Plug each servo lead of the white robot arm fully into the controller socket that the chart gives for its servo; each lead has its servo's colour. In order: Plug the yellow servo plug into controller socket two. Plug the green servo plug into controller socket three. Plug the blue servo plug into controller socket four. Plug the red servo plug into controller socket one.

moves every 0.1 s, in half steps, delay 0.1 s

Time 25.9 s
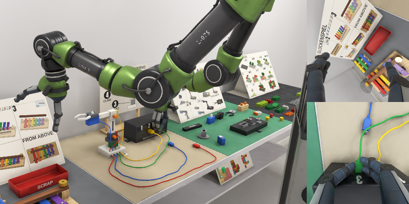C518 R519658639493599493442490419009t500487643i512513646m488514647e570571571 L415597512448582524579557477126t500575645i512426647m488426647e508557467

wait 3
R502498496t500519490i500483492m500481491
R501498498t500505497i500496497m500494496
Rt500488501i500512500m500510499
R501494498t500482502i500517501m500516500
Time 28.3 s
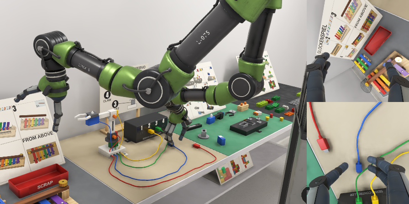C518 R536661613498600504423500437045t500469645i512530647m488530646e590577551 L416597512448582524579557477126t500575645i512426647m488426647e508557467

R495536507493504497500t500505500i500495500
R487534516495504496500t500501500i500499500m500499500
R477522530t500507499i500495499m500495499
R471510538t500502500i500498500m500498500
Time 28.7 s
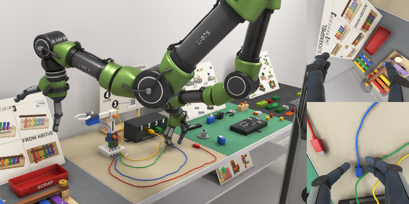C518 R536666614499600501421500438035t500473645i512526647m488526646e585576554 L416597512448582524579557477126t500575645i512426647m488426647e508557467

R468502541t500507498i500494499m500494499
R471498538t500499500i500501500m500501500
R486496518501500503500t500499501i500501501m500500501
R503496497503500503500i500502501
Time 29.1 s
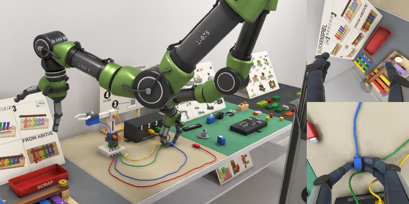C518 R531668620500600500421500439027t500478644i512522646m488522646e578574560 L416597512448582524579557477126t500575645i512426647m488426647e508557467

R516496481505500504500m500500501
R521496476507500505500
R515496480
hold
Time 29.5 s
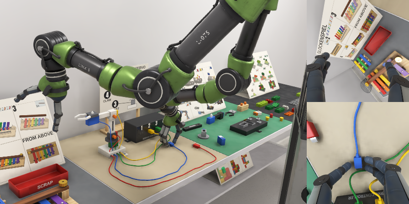C518 R532667619498600502421500439031t500476646i512524647m488524647e581575558 L416597512448582524579557477126t500575645i512426647m488426647e508557467

hold
hold
hold
hold
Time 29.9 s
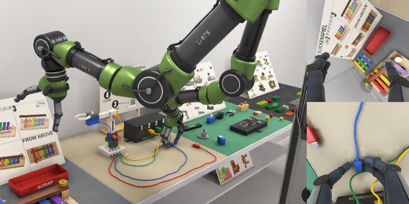C518 R532667618497600503421500439031t500476646i512524647m488524647e582576556 L416597512448582524579557477126t500575645i512426647m488426647e508557467

R503500499t500505500i500494500m500494500
R503502499
Rt500505500i500494500m500494500
Rt500505500i500494500m500494500
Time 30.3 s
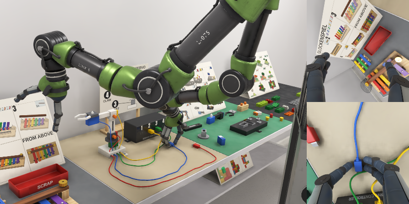C518 R532667618497600503421500439024t500479646i512520647m488520647e582576556 L416597512448582524579557477126t500575645i512426647m488426647e508557467

Rt500505500m500494500
Rt500505500i500493499m500493499
Rt500501500i500493499m500498499
R505500498t500500499i500493499
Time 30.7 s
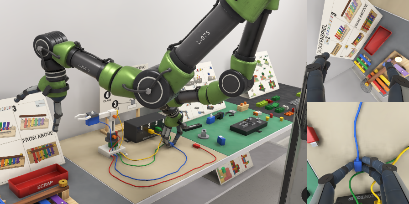C518 R532667618497600503421500439015t500483646i512517647m488515648e582576557 L416597512448582524579557477126t500575645i512426647m488426647e508557467

R512498487t500511495i500492497m500490496
R519492480t500521490i500486494m500482493
R518470482t500529485i500480491m500477490
R515446495500498500500t500527486i500480491
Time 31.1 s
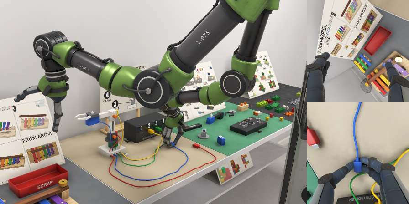C518 R534667616497600503421500439012t500484645i512514647m488514647e584576555 L416597512448582524579557477126t500575645i512426647m488426647e508557467

R508434527499496502500t500524489i500482492m500479491
R506438559497490503500t500518492i500486494m500483493
R504458590493486506500
R501480608493482508500i500485494
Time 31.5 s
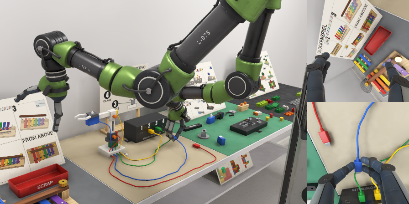C518 R535658619496600503422499437011t500486644i512515647m488514647e587576553 L416597512448582524579557477126t500575645i512426647m488426647e508557467

R494498610493482508500
R486506598496486505500t500519491i500484493m500482492
R478510575498492504500t500522490i500482492m500480491
R474508552t500524488i500480491m500478490
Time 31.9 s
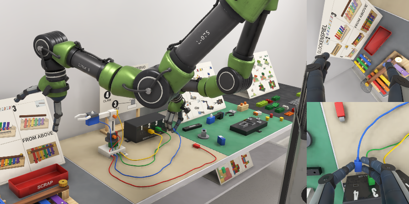C518 R534657636492600497429493430012t500486644i512515647m488514647e580574563 L416597512448582524579557477126t500575645i512426647m488426647e508557467

R482506529t500525487i500479490m500477489
R488500513t500523489i500481491m500479490
Rt500517493i500485494m500483493
hold
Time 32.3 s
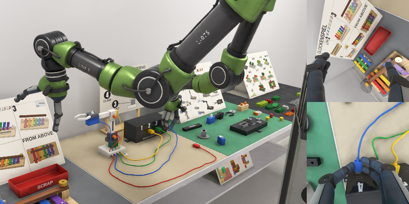C518 R531658643492600497430492429011t500486644i512515647m488514647e575572570 L416597512448582524579557477126t500575645i512426647m488426647e508557467

R501498498
Rt500518492
R500498500501496498500
R494498504501490498500
R491498507501488498500
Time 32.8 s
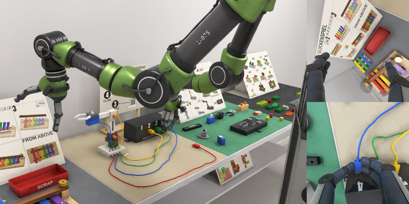C518 R530658644492600497430492429012t500485645i512515647m488514647e575572570 L416597512448582524579557477126t500575645i512426647m488426647e508557467

R491498507
R493498508
R492496510
R489496511
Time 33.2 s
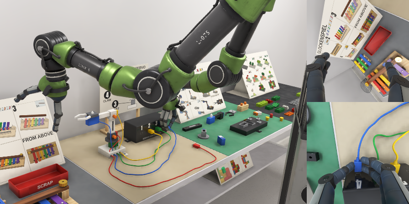C518 R529658645493600497434493425012t500485645i512515647m488514647e574571571 L416597512448582524579557477126t500575645i512426647m488426647e508557467

R489498511502500501500
R486498514t500520491i500483492m500481492
R483498515t500523489i500481491m500479491
R484496517t500525487i500479489m500477489
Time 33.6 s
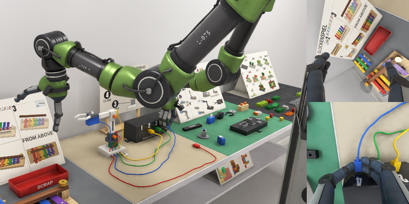C518 R528658646493600497434493425012t500485645i512515647m488514647e572571573 L416597512448582524579557477126t500575645i512426647m488426647e508557467

R485496515i500478490
R492498510
R497496501t500524488
R501498498
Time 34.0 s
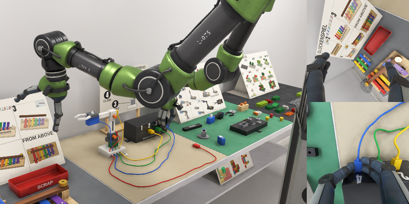C518 R527658647493600497434493425011t500486644i512515646m488514647e571570575 L416597512448582524579557477126t500575645i512426647m488426647e508557467

R504498495
R504498495
R504498495
hold
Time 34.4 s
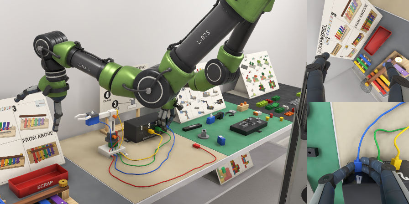C518 R527658647493600498434493425011t500486644i512515646m488514647e572570573 L416597512448582524579557477126t500575645i512426647m488426647e508557467

Rt500519492i500483493m500481492
Rt500517493i500485493m500483493
hold
Rt500513495i500488495m500487495
R502498496t500505499i500496499m500495499
R501498498t500499500i500501500m500501500
Rt500498500i500502500m500502500
R501496498t500497500i500503500m500503500
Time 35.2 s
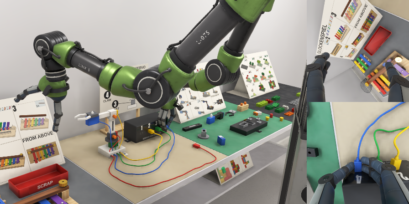C518 R527658647493600498434493425015t500484645i512516647m488515647e572571573 L416597512448582524579557477126t500575645i512426647m488426647e508557467

R503476497t500496500i500504500m500504500
R510456491t500488500i500511500m500513499
R534452469501500498500t500488500i500512500m500513499
R562462443503502497500i500509500
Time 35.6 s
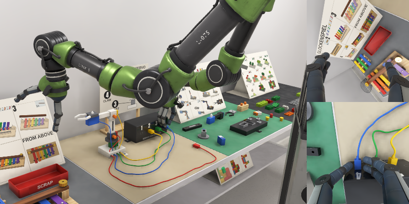C518 R528654646493600498434493425030t500476645i512523647m488523647e573571572 L416597512448582524579557477126t500575645i512426647m488426647e508557467

R586480423m500505500
R599496411503504497500t500498500
R606506405504504495500
R607514403504504495500
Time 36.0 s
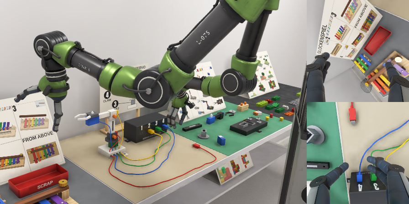C518 R541651635494600500433496426043t500469645i512530647m488530646e585576559 L416597512448582524579557477126t500575645i512426647m488426647e508557467

R603522408506504496500
R595530416
R575542433503502497500
R551546454
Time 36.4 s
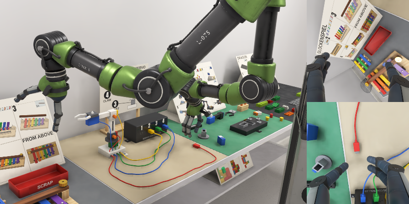C518 R559656619496600503431499427044t500469645i512530647m488530647e600576539 L416597512448582524579557477126t500575645i512426647m488426647e508557467

R528536475
hold
hold
hold
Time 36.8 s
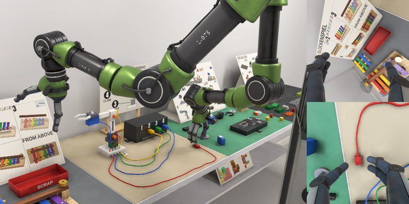C518 R562661616497600503431500428044t500469645i512530647m488530647e602576537 L416597512448582524579557477126t500575645i512426647m488426647e508557467

hold
hold
R503510499t500505500i500495500m500495500
R502524501
R502532501i500495500m500495500
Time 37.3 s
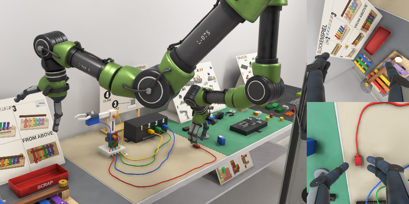C518 R562662616497600503431500427039t500471645i512528647m488528647e602576537 L416597512448582524579557477126t500575645i512426647m488426647e508557467

R502532501t500504500i500495500m500495500
R503524499t500504500i500495500m500495500
R503516499t500504500i500495500m500495500
Rt500504500i500495500m500495500
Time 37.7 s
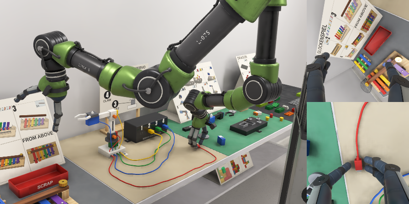C518 R562667616497600503431500427028t500476645i512522647m488522647e600576539 L416597512448582524579557477126t500575645i512426647m488426647e508557467

Rt500504500i500495500m500495500
Rt500504500i500495500m500495500
Rt500504500i500494500m500495500
Rt500504500i500494500m500495500
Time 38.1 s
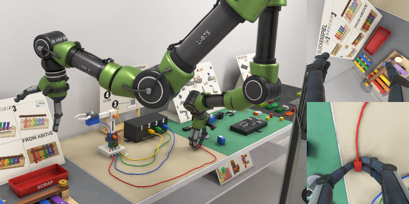C518 R562667616497600503431500427018t500481645i512517647m488516647e600576539 L416597512448582524579557477126t500575645i512426647m488426647e508557467

Rt500504500i500494500m500495500
Rt500501500i500498499m500499500
R501498498t500510496i500491496m500492497
R496482498t500520490i500483492m500485493
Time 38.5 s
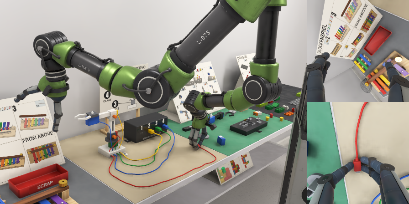C518 R562667616497600503431500427014t500483646i512514647m488514647e600576539 L416597512448582524579557477126t500575645i512426647m488426647e508557467

R487460499t500526486i500479490m500479490
R463438500
R438430498499500502500t500522489i500480491m500481491
R405446496497500503500t500516493i500484493m500485493
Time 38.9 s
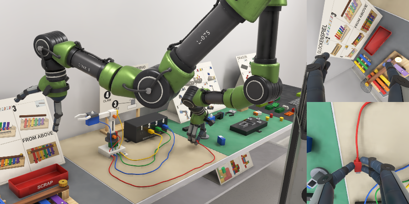C518 R559661616497600503431500428011t500485644i512514647m488513646e601576539 L416597512448582524579557477126t500575645i512426647m488426647e508557467

R380468492494500504500t500518492i500482492m500483492
R363488491494500504500t500521490i500480491m500481491
R357496491494502504500t500524488i500478490m500479490
R355500490493502506500
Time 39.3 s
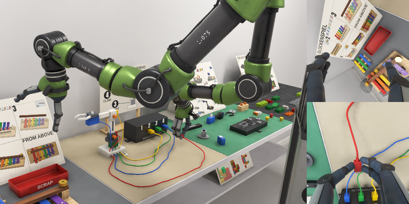C518 R539656615495600501431498428011t500485644i512514647m488513646e595577546 L416597512448582524579557477126t500575645i512426647m488426647e508557467

R357500491
R365502497495500507500
R380504507496500505500
R407508520
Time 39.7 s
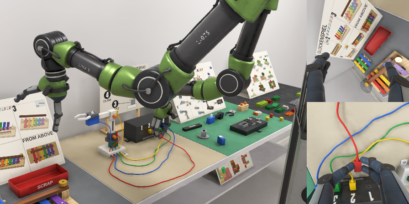C518 R516656614493600498431494428011t500485644i512514647m488513646e580575557 L416597512448582524579557477126t500575645i512426647m488426647e508557467

R435508527
R465506522
R484502513
Rt500518492i500482492m500483492
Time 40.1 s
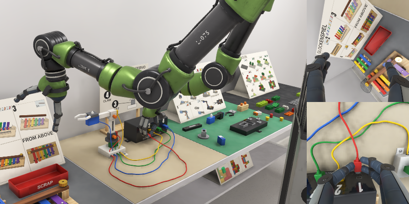C518 R505658618492600497431493428011t500485644i512514647m488513646e567571564 L415597512448582524579557477126t500575645i512426647m488426647e508557467

Rt500516494i500484494m500485494
hold
Ri500484493
R497498501
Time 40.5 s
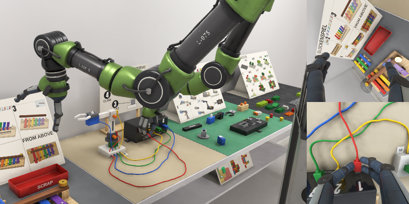C518 R505658619492600497431492428012t500484644i512514647m488513646e566571565 L416597512448582524579557477126t500575645i512426647m488426647e508557466

R492498503
R489498506
R490498509
R490498509
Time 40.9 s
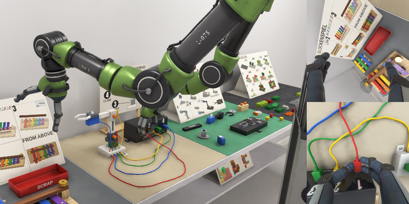C518 R503658619492600497431492428012t500484644i512513647m488513646e565570565 L416597512448582524579557477126t500575645i512426647m488426647e508557467

R492498510
R490498509
R488498513
R485498515500500500500t500519491i500482492m500483492
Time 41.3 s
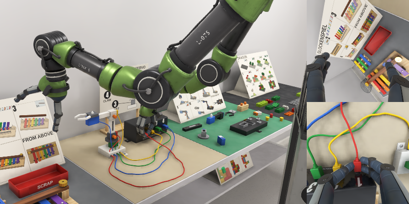C518 R502658621492600497431492428012t500484644i512514647m488513646e563569567 L416597512448582524579557477126t500575645i512426647m488426647e508557467

R484498517t500522490i500480491m500481491
R484498517t500524488i500478490m500479490
hold
R492498510
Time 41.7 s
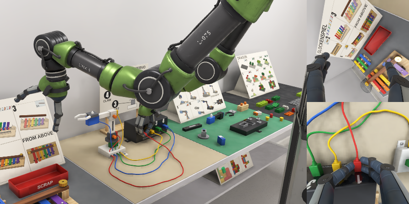C518 R501658622493600497431493428011t500485644i512514647m488513646e560568569 L416596512448582524579557477126t500575645i512426647m488426647e508557467

R497498503t500524488i500479490m500480491
R500498500
R503498497
R504498495
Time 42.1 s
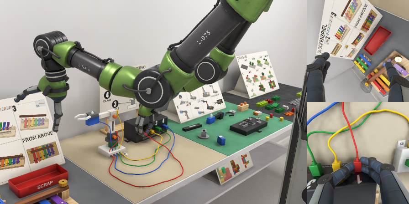C518 R501658622493600497431493428011t500485644i512514647m488513646e560568569 L416597512448582524579557477126t500575645i512426647m488426647e508557467

hold
hold
hold
hold
hold
